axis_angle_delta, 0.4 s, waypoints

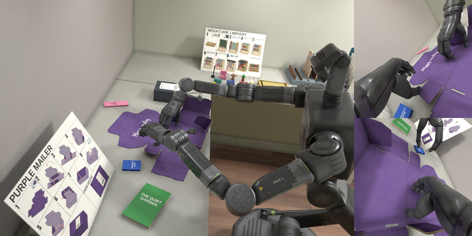R 683 -59 797, 0 0 -100, 37 93 0, 60, tips 15 9 124, 21 85 125, 4 84 125, -12 84 121, -28 86 110. L 710 151 863, 38 -27 -88, -72 51 -47, 41, tips 18 -19 125, 21 -76 125, 4 -76 125, -12 -76 122, -27 -78 109. Base. Camera 367 1104 1658, 20 -81 -56, -95 -30 9

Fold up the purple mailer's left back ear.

right position: -0.1 -0.1 -1.0; rotation: -0.62 0.77 -0.18 0.5; gripper: 4.3; thumb: 0.0 0.6 0.1; index: 0.0 0.0 0.1; middle: -0.1 0.2 0.2; ring: 0.0 0.0 0.0; little: 0.1 -0.1 0.0
left position: 0.1 2.7 -4.8; rotation: -0.73 -0.05 0.68 0.2; gripper: 4.3; thumb: -0.3 0.1 0.0; index: 0.0 0.0 0.0; ring: 0.0 -0.1 0.0; little: 0.0 0.0 0.0
base: 0.0 0.0 0.0
